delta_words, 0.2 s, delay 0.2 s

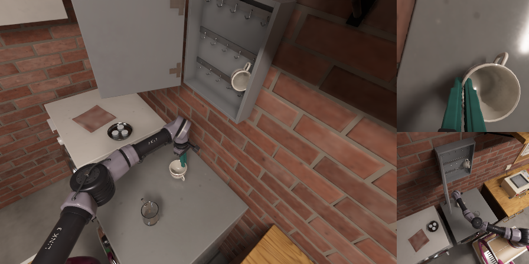R 22 849 571, 13 98 -11, -60 -1 -80, 3. Camera 903, 8 72 69, 99 -11 0

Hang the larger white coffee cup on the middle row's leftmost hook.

R up 25 tipaway 1 ccw 1 tipright 1 close 3
